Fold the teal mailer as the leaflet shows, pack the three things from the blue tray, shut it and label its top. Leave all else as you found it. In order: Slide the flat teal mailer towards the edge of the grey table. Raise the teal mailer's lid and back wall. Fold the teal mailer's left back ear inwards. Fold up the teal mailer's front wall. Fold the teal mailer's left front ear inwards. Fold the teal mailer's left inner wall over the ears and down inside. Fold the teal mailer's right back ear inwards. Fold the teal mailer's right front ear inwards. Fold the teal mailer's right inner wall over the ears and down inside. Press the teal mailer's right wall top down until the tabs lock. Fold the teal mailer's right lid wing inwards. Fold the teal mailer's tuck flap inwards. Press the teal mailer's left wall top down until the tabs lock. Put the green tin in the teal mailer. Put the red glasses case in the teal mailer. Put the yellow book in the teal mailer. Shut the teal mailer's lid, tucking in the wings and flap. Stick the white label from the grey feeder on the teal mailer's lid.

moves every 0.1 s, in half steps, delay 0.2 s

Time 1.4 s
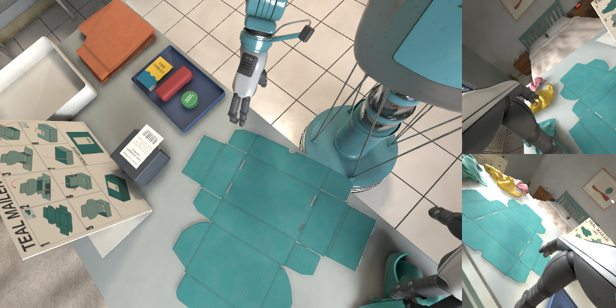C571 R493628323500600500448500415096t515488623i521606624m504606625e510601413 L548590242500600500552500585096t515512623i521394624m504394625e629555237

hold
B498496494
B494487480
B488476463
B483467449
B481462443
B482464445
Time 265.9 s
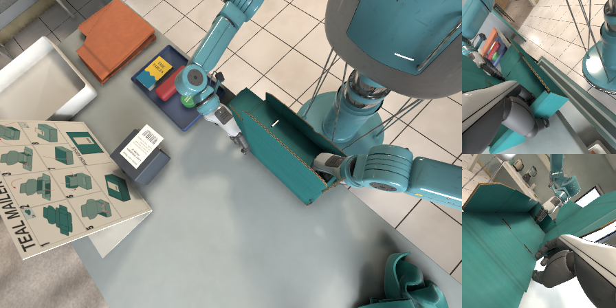C571 R480662310508596475572477434024t513542622i525584625m503578624e490618397 L540662279508595470571474435004t515466623i520448621m504445621e619602256

Lt501485496i500504499m500501500
Lt500501500i500500501m500499500
Li500499500
Lt500500499i500497500m500498500
Lt501499499i500495501m500497500
Lt501500500i500494502m500496501
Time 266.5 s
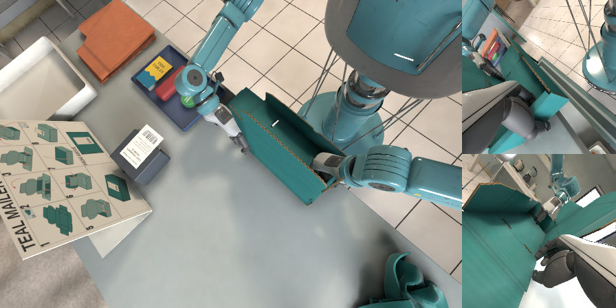C571 R480662310508596475572477435024t513542622i524584625m503578624e490618397 L539662280508595471571474435009t515471624i520449620m504445621e619602256

Lt501504501i500484505m500488503
Lt501505501i501478506m500484504
Li502472507m500482506
Lt500502501i502469507m500481506
L500518506502500498500i502465506m499480506
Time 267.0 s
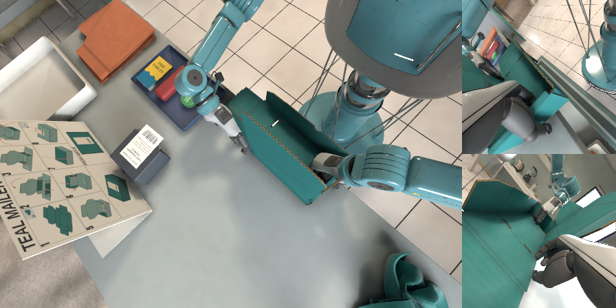C571 R480662310508596475572477435024t513542623i524584625m503578624e490618397 L539663280509595470571473435017t515476624i520447619m505441620e618603256

L502516504504502500500i502462506m499479507
L502514504506502502500i502461504m499480506
L502512504506502502500t500498500i502460504m499482506
L500514506504500502500i502461502
Li502464500
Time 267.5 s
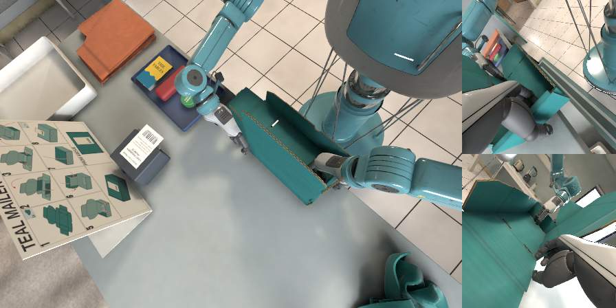C571 R480662310508596475572477435024t513542623i524584625m503578624e490618397 L540661279507596472571476434030t515477625i521435623m504429625e619602255

Li502466499m500492502
Li502468498m500495501
Lm500497501
L502522502i502472498m501500500
L504510498i502474498m501503499
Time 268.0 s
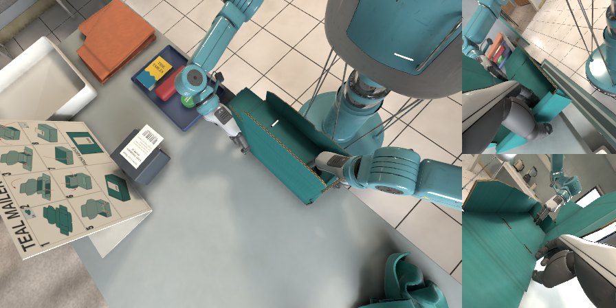C571 R480662310508596475572477435024t513542622i524584625m503578624e490618397 L539659280504596474572479434038t515476625i521424626m504421628e620602255

R500504496 L504494494i502477499m501506499
L502476494i502482499m500508498
L500458496498502496500i501496499m500507498
L498442498i499521501
L496438500498500496500i498527501
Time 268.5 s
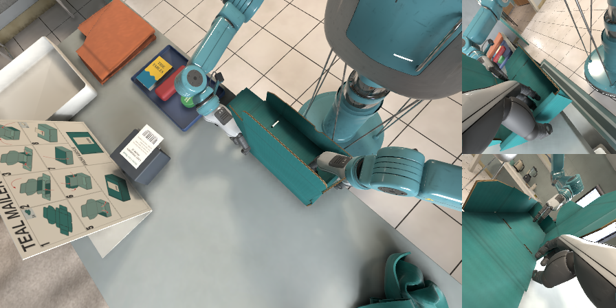C571 R480662310508597475572477435024t513542622i524584625m503578624e490618397 L540656279506596474571477433046t515476625i523401625m504427626e621600254

L492442504496500494500i498523500
L484456507496502494500
L473484515498502496500
L469506517498500496500
L479510511
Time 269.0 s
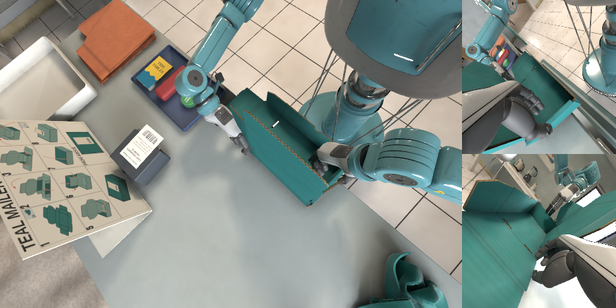C571 R480662310508597475572477435024t513542622i524585625m503578624e490618397 L538642280509595471569473433030t515476625i521430626m504430625e616595252

hold
L500502500
hold
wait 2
L502506498
L506510496
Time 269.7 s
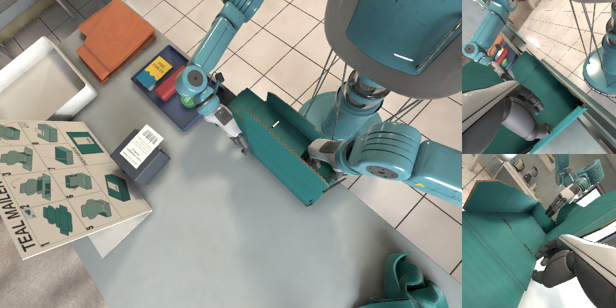C571 R480662310508597475572477435024t513542622i524585625m503578624e490618397 L534643282511595471569471433030t515475625i521430626m504430625e610595253

L504514496
L502516498
L500520500
L502524500
L502534498
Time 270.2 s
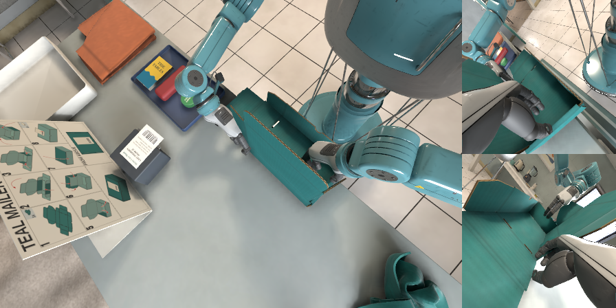C571 R481662310508597475572477435024t513542622i524585625m503578624e490618397 L535646281511595471569472433031t515476625i521430626m504430625e611596253

L502540496t501497499
L504540494t501494499
Lt502491499
Lt503488500
Lt503487500
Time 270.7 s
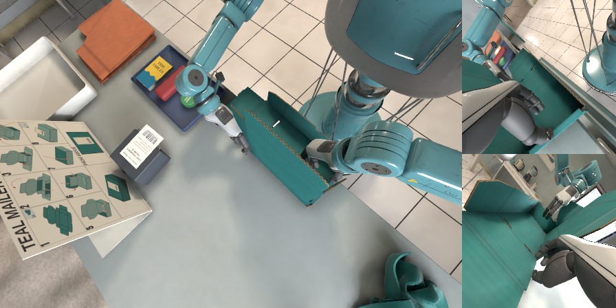C571 R481662310508597476572478435024t513542622i524585625m503578624e490618396 L534647283511594469569470434038t513483624i521430626m504430625e609597254

L508536490t504486500
Lt504485499
Lt504483499
L508536490t505482498
L506526490508502502500t505481498
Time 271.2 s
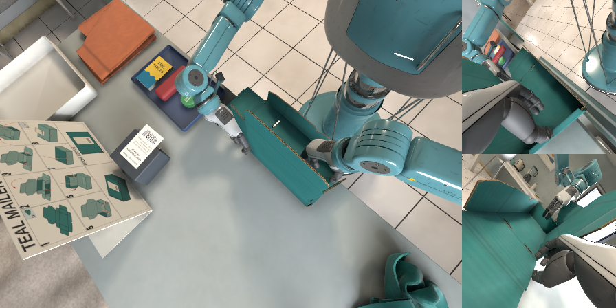C571 R481662310508597476572478435024t513542622i524585625m503578624e490618396 L534647283512594468569469435037t513482625i521430626m504430625e609597254

L506512490t505481497
L504500492t505481497
L502490496
L500490502t504486497
Lt502493498
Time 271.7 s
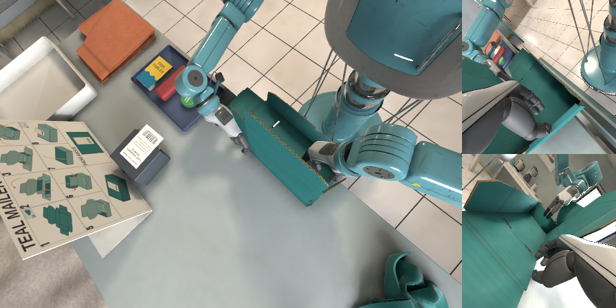C571 R481662310508597476572477435024t513542622i524585625m503578624e490618397 L535645281512594469568469434027t516472625i521430626m504430625e610596254

Lt498509501
Lt497513502
Lt497511502
L494498508502500504500t498499501i500506500m500505500
L481494525505504516500
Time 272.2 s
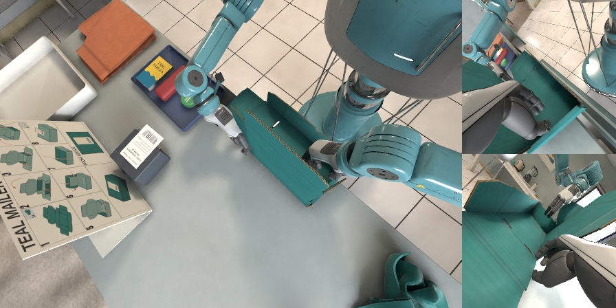C571 R481662310508597475572478435024t513542622i524585625m503578624e490618397 L535644282511595471569472433026t516472624i521430626m504430625e611596253

L470494539511508528500t500495500i500506500m500505500
L466504539514512541500t500496500i500506500m500505500
L465518532514512547500t500496500i500506500m500505500e542532512
L465534530514512547500t500496500i500507500m500505500
L467552527510510536500t500496500i500507500m500505500
